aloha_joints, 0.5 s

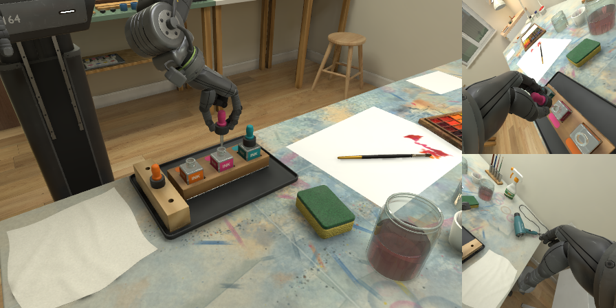R joints 126 38 -112 100 85 -68 63, 570 -142 347, 0 0 -100, 100 0 0, 81, tips 13 -10 103, 18 89 104, 3 90 105, -11 90 102, -24 88 86. L joints 110 12 -135 84 90 -81 139, 571 156 133, 0 0 -100, -30 -95 0, 20, tips 13 -23 104, 21 -56 105, 5 -55 105, -9 -36 47, -18 -35 43. Torso joints 673. Base. Camera 1001 -169 442, -64 52 -57, 63 77 -1
[1.917, 0.210, -2.353, 1.464, 1.566, -1.410, 2.424, 0.24, 0.013, -0.023, 0.104, 0.021, -0.056, 0.105, 0.005, -0.055, 0.105, -0.009, -0.036, 0.047, -0.018, -0.035, 0.043, 2.207, 0.670, -1.962, 1.751, 1.486, -1.182, 1.100, 1.00, 0.013, -0.010, 0.103, 0.018, 0.089, 0.104, 0.003, 0.090, 0.105, -0.011, 0.090, 0.102, -0.024, 0.088, 0.086, 0.673, 0.000, 0.000, 0.000]

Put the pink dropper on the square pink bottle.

[1.829, 0.191, -2.371, 1.430, 1.515, -1.369, 2.466, 0.06, 0.015, -0.037, 0.101, 0.019, -0.048, 0.103, 0.005, -0.050, 0.103, -0.009, -0.036, 0.046, -0.018, -0.035, 0.043, 2.207, 0.670, -1.962, 1.751, 1.486, -1.182, 1.100, 1.00, 0.013, -0.010, 0.103, 0.018, 0.089, 0.104, 0.003, 0.090, 0.105, -0.011, 0.090, 0.102, -0.024, 0.088, 0.086, 0.673, 0.000, 0.000, 0.000]
